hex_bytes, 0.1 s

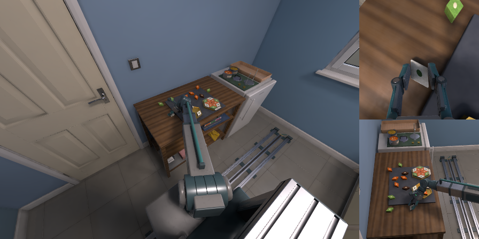R -82 772 760, -54 81 24, 40 0 92, 35. Base. Camera 1629, 0 75 66, 100 0 0

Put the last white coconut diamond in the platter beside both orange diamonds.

8568087547DF7FF82EA4F800800800
